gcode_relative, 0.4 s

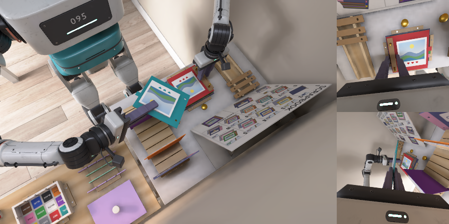R 459 51 246, -11 93 -36, 4 -36 -93, 5. L 398 348 58, 1 -1 -100, -6 -100 1, 26. Base. Camera 664 -62 859, -25 22 -94, 57 82 4

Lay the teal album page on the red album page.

T1 G91 G1 X0.3 Y1.4 Z0.0 A0.0 B0.0 C0.0 S0.0
T2 G91 G1 X15.6 Y-38.9 Z86.6 A-4.0 B-3.8 C-14.0 S104.2
